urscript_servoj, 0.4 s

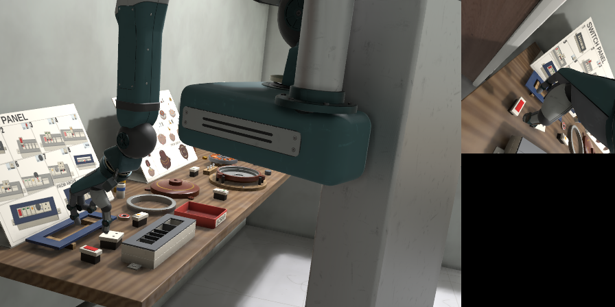R joints -5 65 116 -40 -17, 525 43 87, 6 -18 -98, 95 32 0, 36, tips 15 11 124, 15 82 125, 7 43 74. Torso joints 860. Base. Camera -364 678 504, 62 -75 -22, -75 -65 10
servoj([-0.0824, 1.1430, 2.0312, -0.7051, -0.3053])
rq_move(159)
set_thumb([0.015, 0.011, 0.124])
set_index([0.015, 0.082, 0.125])
set_middle([0.007, 0.043, 0.074])
set_torso([0.860])
set_base([0.000, 0.000, 0.0000])

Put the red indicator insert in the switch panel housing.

servoj([-0.0828, 1.1815, 1.9997, -0.7047, -0.2974])
set_thumb([0.015, 0.011, 0.125])
